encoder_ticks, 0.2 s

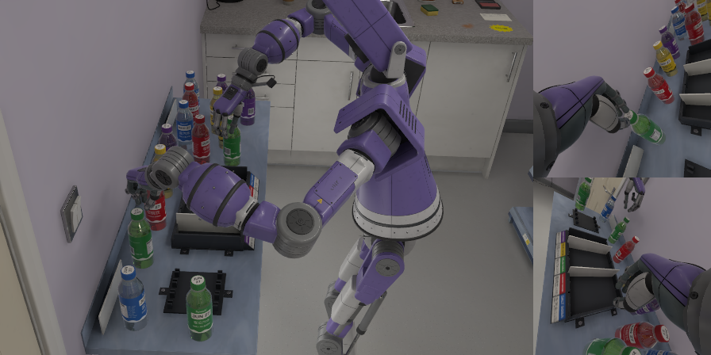R joints 118 47 -117 112 95 -33 -2, 443 -72 180, 8 1 -100, 45 89 5, 17, tips 15 31 125, 24 63 126, 6 63 126, -10 40 66. L joints 56 64 -30 90 85 -63 -24, 524 356 213, 20 -2 -98, -80 57 -18, 9, tips 15 -36 124, 23 -59 126, 6 -60 125, -10 -40 66. Torso joints 534. Base. Camera 0 1376 1082, 18 -80 -58, -97 -23 3
3388,2578,713,3319,3127,1668,2026,17,15,31,125,24,63,126,6,63,126,-10,40,66,2680,2780,1704,3072,3010,1333,1769,9,15,-36,124,23,-59,126,6,-60,125,-10,-40,66,534,0,0,2048

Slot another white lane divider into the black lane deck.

3471,2671,678,3387,3051,1612,2212,17,15,31,125,24,63,126,6,63,126,-10,41,65,2580,2832,1718,3103,2882,1493,1931,13,15,-33,125,23,-60,126,6,-60,126,-10,-40,66,534,0,0,2048
